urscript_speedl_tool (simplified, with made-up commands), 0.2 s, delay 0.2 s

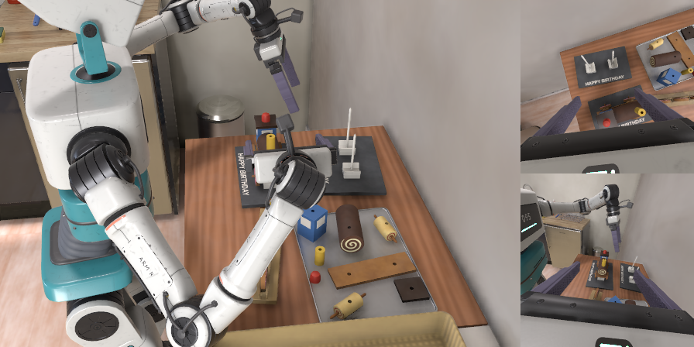R 37 609 902, -6 35 94, 100 -4 8, 128. L 75 693 1256, 37 93 -3, -7 0 -100, 128. Base. Camera 929, -1 60 80, 100 2 0

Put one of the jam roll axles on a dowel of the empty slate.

right: speedl(in_tool([0.000, 0.000, 0.000, 0.00, 0.00, 0.00]), a=5)
right: rq_move(0)
left: speedl(in_tool([0.000, 0.000, 0.000, 0.00, 0.00, 0.00]), a=5)
left: rq_move(0)
set_base([0.000, 0.000, -0.63])
